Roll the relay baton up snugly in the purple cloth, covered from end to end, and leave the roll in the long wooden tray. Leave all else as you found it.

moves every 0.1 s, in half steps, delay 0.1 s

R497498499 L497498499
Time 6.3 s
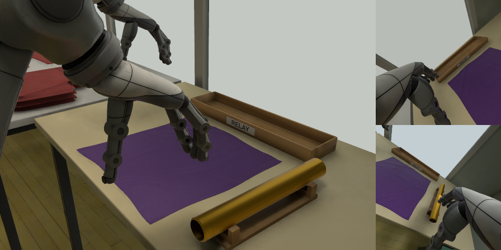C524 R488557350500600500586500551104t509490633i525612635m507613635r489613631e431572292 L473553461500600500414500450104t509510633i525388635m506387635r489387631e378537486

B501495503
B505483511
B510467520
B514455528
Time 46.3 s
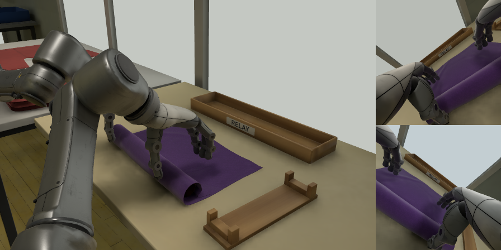C524 R495584396512599508579486559087t510499634i525603636m507603635r488603632e462572295 L467584432512599509421514441087t510501633i525397635m507397635r489397631e367560456

R490482494512500485500 L488482490511500486500
R456484466e476508465 L453482465505500493500e474512493
R452512464e471508461 L449512461e466514490
R475554481e472506467 L472554481
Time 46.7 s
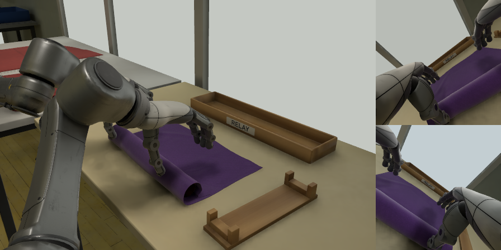C524 R494581395522596516577472557087t510499634i525603635m507603635r488603632e458573290 L465581431522596516423528442088t510501633i525397635m507397635r489397631e363561455

R518554513e496500497 L515554512
R553518538e530492532 L549520538
R561484545e546486546 L558484543
R547468535 L544468534
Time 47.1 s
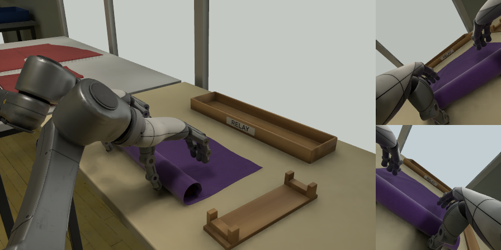C524 R495588396522596516577472557087t510499634i525603635m507603635r488603632e458573289 L466588432522596517423528443088t510501633i525397635m507397635r489397631e362562454

R536462527 L536462527
R536466527 L536466527
R505474504 L506472504
R458480470e485506479 L458480470e483506497
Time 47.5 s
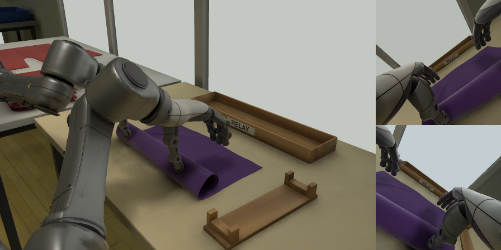C524 R505582403522596516577473557087t510499634i525603635m507603635r488603632e465570297 L476582438522596517423528443088t510501633i525397635m507397635r489397631e369558457

R444512457e468514460 L443512459e466516490
R465552475e467514465 L465554475e468520485
R511556508e491504496 L510556506e494508492
R547522535e523490528 L547522535e523488506
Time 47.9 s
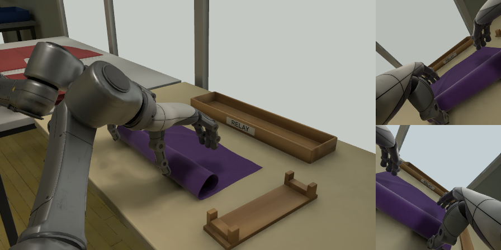C524 R497585397522596517577472557087t510499634i525603635m507603635r488603632e460573292 L468585433523596517423528443088t510501633i525397635m507397635r489397631e364561455

R557486541e539482541 L555486542
R543470532e537482537 L544470534
R534464528 L536462527
R536466527 L536464527
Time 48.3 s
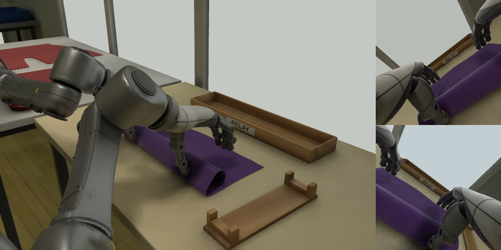C524 R507586405522596516577473557088t510499634i525603635m507603635r488603632e466570298 L478586440522596517423527442088t510501633i525397635m507397635r489397631e369557457

R531476520 L529478521
R514488511 L514490511
hold
hold
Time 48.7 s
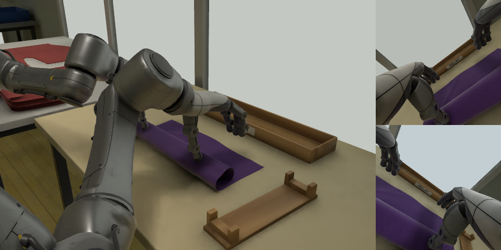C524 R513581409522596516577473557088t510499634i525603635m507603635r488603632e470567303 L484581445522596516423527442088t510501633i525397635m507397635r489397631e374555459

hold
hold
hold
hold
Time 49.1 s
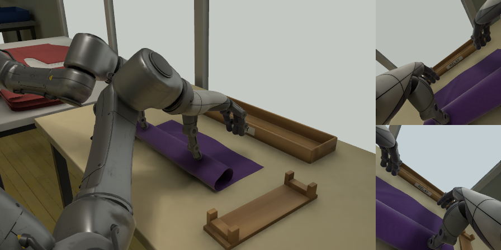C524 R513581409522596516577473557088t510499634i525603635m507603635r488603632e470567303 L484581445522596517423528443088t510501633i525397635m507397635r489397631e374555459

L499498498
R493498495 L493498495
R463492472 L467492474
R435492452 L442492456e469514496
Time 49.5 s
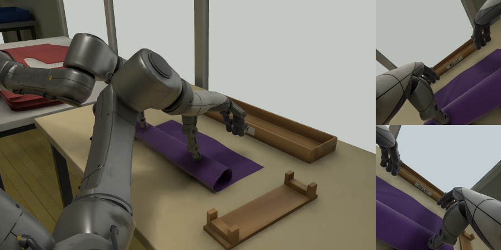C524 R512581408522596516577473557088t510499634i525603635m507603635r488603632e470567303 L483581444522596517423528442088t510501633i525397635m507397635r489397631e374555459

R443526459 L450524463e469518491
R477560485 L479560486e478518487
R522548516 L522548518
R550510537e532484531 L550510537
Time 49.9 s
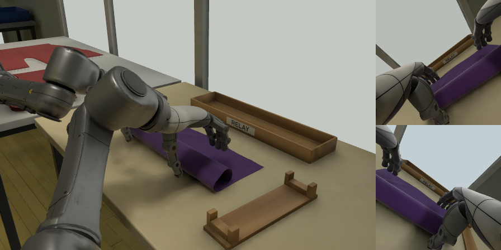C524 R504588402522596516577472557088t510499634i525603635m507603635r488603632e463571296 L475588438522596517423528442088t510501633i525397635m507397635r489397631e368558457

R551478539 L551478539
R540468529 L540466529
R535464525 L536462527
R531468522 L532466524
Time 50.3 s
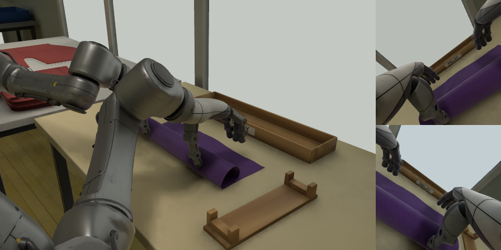C524 R514584410522596516577473557088t510499634i525603635m507603635r488603632e469568302 L486584446522596516423527443088t510501633i525397635m507397635r489397631e374555458

R492474493 L493474495e503490510
R450486463 L450488463e472508503
R446522460 L445524463
R476558483e477514476 L476558483
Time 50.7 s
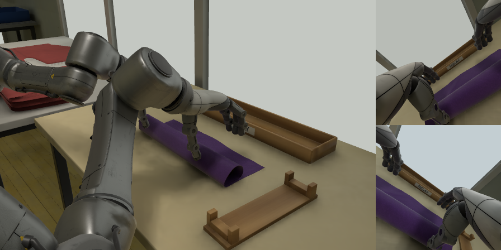C524 R511581407522596517577472557088t510499634i525603635m507603635r488603632e470568302 L483581444522596517423528443088t510501633i525397635m507397635r489397631e374554460

R522550516 L521548514
R552512536 L551512535
R551478539 L553478538
R539466527 L538466530e533472517
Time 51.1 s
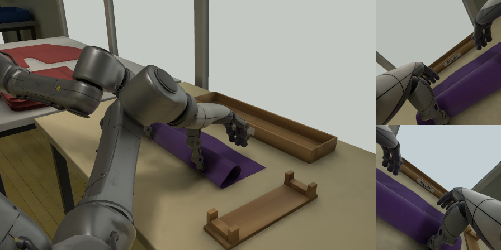C524 R516588411522596516577473557088t510499633i525603635m507603635r488603632e469568303 L488588447522596517423527442088t510501633i525397635m507397635r489397631e374556458

R533464526 L533462526e533470517
R530466523 L530468523
R493474495 L491476496
R450486463 L450486463
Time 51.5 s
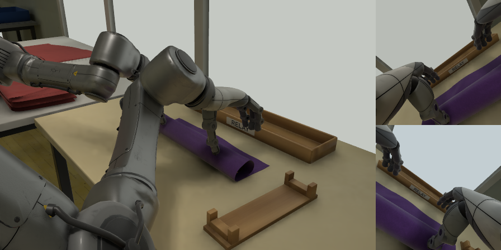C524 R523581416522596516577473557088t510499634i525603635m507603635r488603632e475564310 L495581453522596517423527442088t510501633i525397635m507397635r489397631e381550460

R446524460e471522461 L447524462e464526491
R476558483e477516476 L478558482e479522486
R522550516e500498509 L522550516e509504491
R550512537 L550510537e534484501
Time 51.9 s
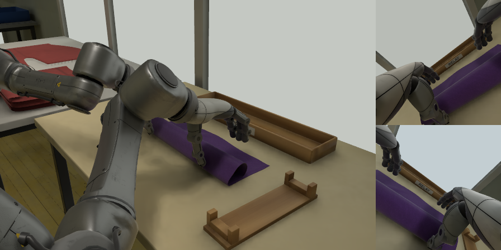C524 R515588411522596516577472557088t510499634i525603635m507603635r488603632e471567303 L487588447522596517423528443088t510501633i525397635m507397635r489397631e375554459

R553478538 L551478539e539474510
R540466529 L540466529
R535462525 L535462525
R530466523 L530466523
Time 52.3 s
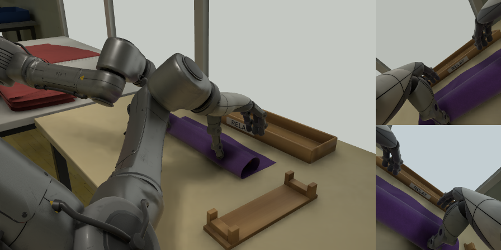C524 R526584419522596516577473557088t510499633i525603635m507603635r488603632e476563310 L498584455522596517423527442088t510501633i525397635m507397635r489397631e382550460

R490476494 L490474494
R450486463 L450488463e469512505
R449524461 L447524462
R477558485 L478558484
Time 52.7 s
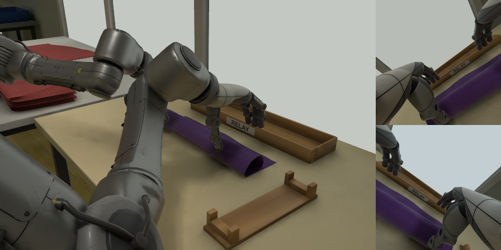C524 R523580416522596517577472557088t510499634i525603635m507603635r488603632e476563310 L495581452523596517423528443088t510501633i525397635m507397635r489397631e382549461

R521550514e499498512 L521550514
R550510537e527478536 L549512535
R553478538e534470541 L551478539
R540468529 L538466530
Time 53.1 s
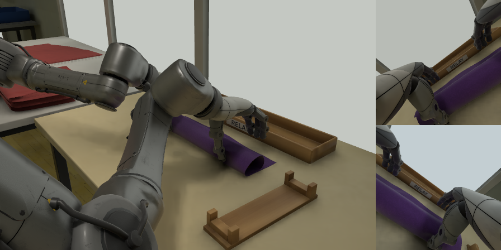C524 R528588420522596516577473557088t510499633i525603635m507603635r488603632e476563311 L500588456522596517423527443088t510501633i525397635m507397635r489397631e383551459

R535462525 L533460526
R529466521 L530466523
R490474494 L493474495e503488510
R450486463 L450488463
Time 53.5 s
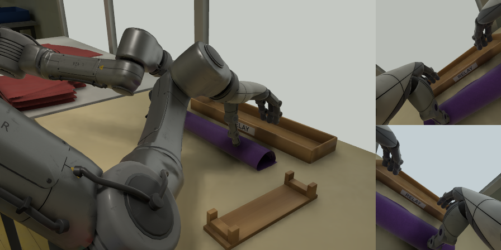C524 R535581425522596516577473557088t510499634i525603635m507603635r488603632e481558318 L506581461522596516423527442088t510501633i525397635m507397635r489397631e389546460

R449524461 L447524462
R476558483 L476558483
R520550517e499498516 L521548514
R550512537e524474539 L550512537
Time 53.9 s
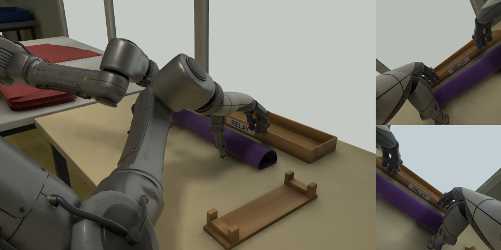C524 R527588420522596516577472557088t510499634i525603635m507603635r488603632e476563313 L499587456522596517423528443088t510501633i525397635m507397635r489397631e383550459

R552478536 L553480538
R539466527 L540466529
R535462525 L533460526e536468509
R530466523 L530464523
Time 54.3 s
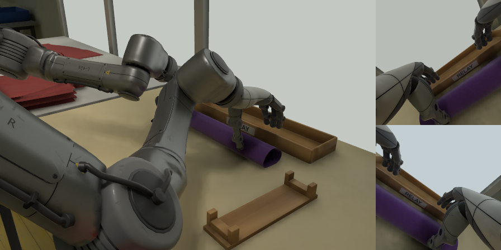C524 R538584427522596516577473557088t510499634i525603635m507603635r488603632e481558320 L510584464522596516423527442088t510501633i525397635m507397635r489397631e391546459

R491474496 L491474496
R450480463 L450482463
R451486460 L448486464
R477490480 L475492481
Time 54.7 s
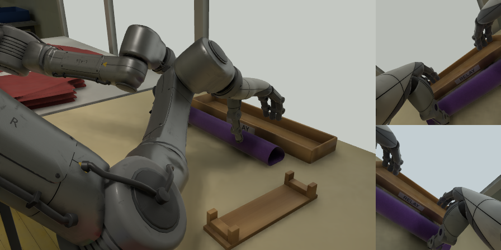C524 R534580425522596517577472557088t510499634i525603635m507603635r488603632e482557319 L506580461522596517423528443088t510501633i525397635m507397635r489397631e390544461

R496500497
hold
hold
hold
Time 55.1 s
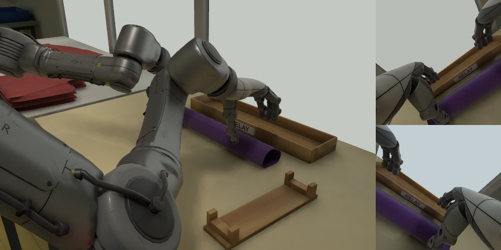C524 R534580424522596516577473557088t510499634i525603635m507603635r488603632e481558318 L505580461522596517423528442088t510501633i525397635m507397635r489397631e389545461

R495494496 L495494496
R496494497 L495494496
hold
hold
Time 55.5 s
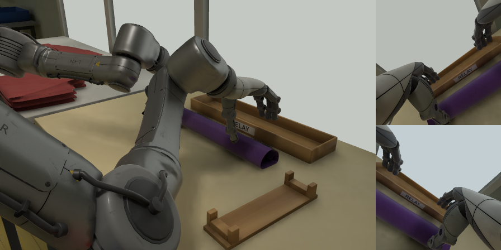C524 R533579424522596516577472557088t510499634i525603635m507603635r488603632e481558317 L505579460522596517423528443088t510501633i525397635m507397635r489397631e389545461

hold
hold
hold
hold
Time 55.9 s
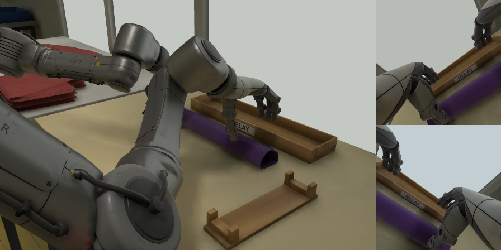C524 R533579424522596516577472557088t510499634i525603635m507603635r488603632e481558317 L505579460522596517423528443088t510501633i525397635m507397635r489397631e389545461

R494500496497500504500 L495500498497500504500
R490504494494500510500e512488505 L491504496493500508500
R487506491489500514500 L488506490489500514500
R487508488487500518500 L486506489487500518500e514482506
R485514488487500518500 L485512488487500518500
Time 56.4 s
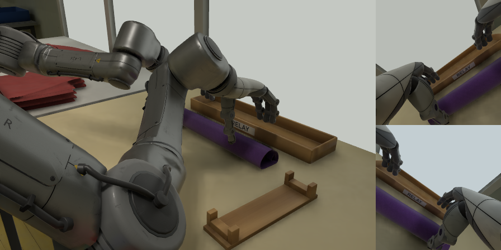C524 R531580423516598512579479558088t510499634i525603635m507603635r488603632e482557318 L503580459517598512422521441088t510501633i525397635m507397635r489397631e389545461

R486520489488500515500 L486522489488500517500
R487532493 L488532490492500511500
R491536496497500504500 L491536496
R487530491 L487530491
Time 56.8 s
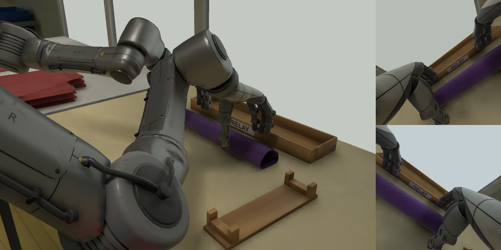C524 R529585421506600505580492559088t510499634i525603635m507603635r488603632e482556319 L500585457506600504420507440088t510501633i525397635m507397635r489397631e391543461

R481514485 L481516485
R477506480 L477506480
R474502480 L472502481
R472502481 L471502479
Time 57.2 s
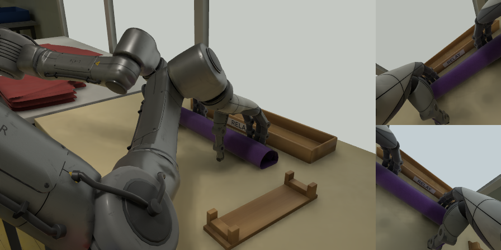C524 R525589418506600504580493559088t510499634i525603635m507603635r488603632e480559316 L497589454506600504420507440088t510501633i525397635m507397635r489397631e388547460

R472502481 L472502481e485504505
R472500481 L472502481
R471502479 L472500481
R472500481 L473500478
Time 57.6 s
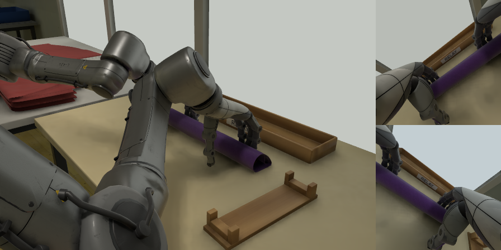C524 R520590414506600505580493559088t510499634i525603635m507603635r488603632e477562312 L492590450506600504420507440088t510501633i525397635m507397635r489397631e384548461

R471502479 L474500480
R474502480 L472502481
R474502480 L472502481
R475500481e496504484 L475502481
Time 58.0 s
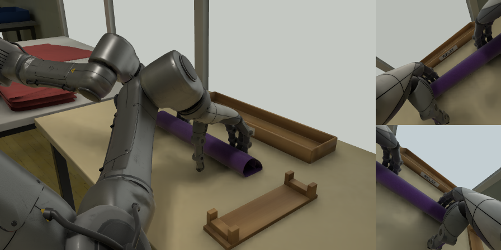C524 R514591410506600504580492559088t510499634i525603635m507603635r488603632e474565308 L486590446506600504420507440088t510501633i525397635m507397635r489397631e380551460

R478500484 L478502482
R486500489 L486500489
hold
hold
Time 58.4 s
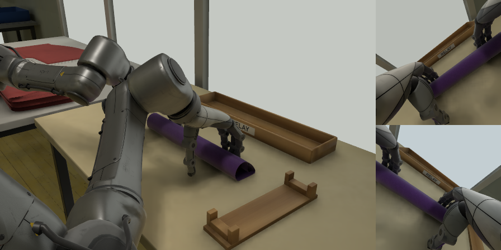C524 R510591407506600504580493559088t510499634i525603635m507603635r488603632e473566305 L482591443506600504420507440088t510501633i525397635m507397635r489397631e377553460

hold
hold
hold
L500498500
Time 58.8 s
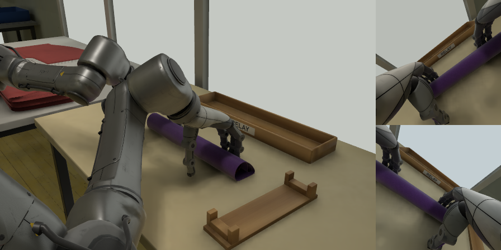C524 R510591407506600504580493559088t510499634i525603635m507603635r488603632e473566305 L482591443506600504420507440088t510501633i525397635m507397635r489397631e377553460

R500500500 L500500500
hold
hold
hold
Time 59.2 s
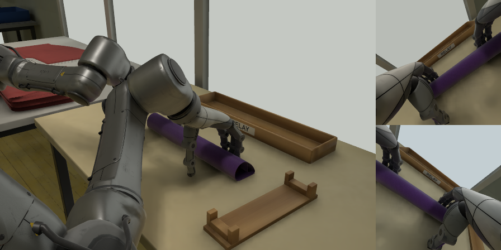C524 R510591407506600504580493559088t510499634i525603635m507603635r488603632e473566305 L482591443506600504420507440088t510501633i525397635m507397635r489397631e377553460

R504494503504500495500 L504494503504500494500
R510490506508500489500 L511490508510500488500
R514490511512500485500 L514490511512500485500
R515492512513500482500 L514492511512500483500
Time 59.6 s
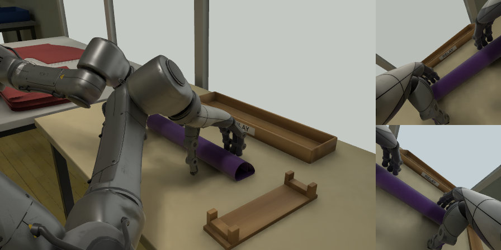C524 R512590408511599508580487559088t510499634i525603635m507603635r488603632e473566305 L484590445511599508421514441088t510501633i525397635m507397635r489397631e377553460

R514494511512500483500 L514494511512500483500
R514496511511500486500 L514496511511500486500
R518498513509500491500 L519498515506500490500e508494503
R524500517 L522500518
